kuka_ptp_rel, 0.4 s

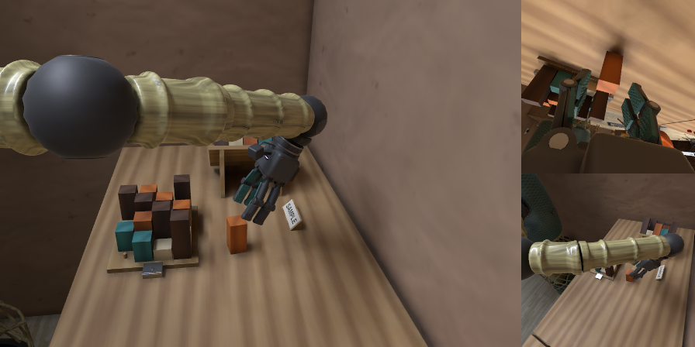R joints 103 52 61 77 -59 -97 37, 745 -440 110, -48 15 -86, -29 -96 0, 62. Torso joints 655. Base. Camera 335 -1075 591, 50 73 -47, 83 -55 3

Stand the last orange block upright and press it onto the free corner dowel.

PTP_REL {A1 4.27, A2 6.36, A3 0.17, A4 13.02, A5 -11.07, A6 10.69, A7 6.94}
